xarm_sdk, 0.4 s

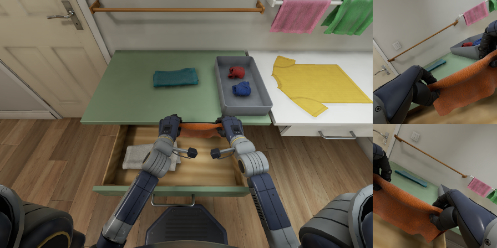R 469 -139 837, 53 21 -82, 84 0 55, 5, tips 16 39 122, 21 59 125, 4 60 124, -13 60 120, -27 88 110. L 469 30 838, 53 -21 -82, -84 0 -54, 5, tips 16 -40 122, 21 -59 125, 4 -61 125, -13 -55 122, -27 -56 109. Base. Head 0 55. Camera 104 0 1380, 57 0 -82, 0 -100 0
right.set_servo_cartesian([468.7, -138.5, 837.3, 146.3, -10.0, 96.4])
right.set_gripper_position(42)
right.move_thumb(16.4, 39.4, 122.0)
right.move_index(21.4, 58.6, 125.3)
right.move_middle(3.8, 59.7, 124.2)
right.move_ring(-12.6, 60.3, 120.4)
right.move_little(-27.3, 87.6, 109.7)
left.set_servo_cartesian([469.1, 29.8, 838.0, -146.8, -10.2, -96.5])
left.set_gripper_position(43)
left.move_thumb(15.8, -40.0, 122.2)
left.move_index(20.6, -59.2, 125.4)
left.move_middle(4.2, -60.6, 124.6)
left.move_ring(-12.8, -55.2, 122.0)
left.move_little(-27.1, -56.2, 109.3)
base.move(0.0, 0.0, 0.0)
head.move(0.0, 55.0)

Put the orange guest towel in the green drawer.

right.set_servo_cartesian([471.2, -138.7, 816.5, 146.8, -10.1, 96.3])
right.set_gripper_position(0)
right.move_thumb(17.1, 53.1, 116.6)
right.move_index(20.4, 46.0, 120.5)
right.move_middle(4.1, 56.9, 123.3)
right.move_ring(-12.6, 59.1, 120.4)
right.move_little(-27.0, 89.3, 108.9)
left.set_servo_cartesian([471.9, 29.0, 816.2, -146.4, -10.1, -97.0])
left.set_gripper_position(0)
left.move_thumb(17.0, -55.2, 116.0)
left.move_index(20.0, -45.9, 120.5)
left.move_middle(4.5, -56.7, 123.2)
left.move_ring(-12.8, -54.8, 121.9)
left.move_little(-27.2, -56.1, 109.3)
base.move(0.0, 0.1, 0.0)
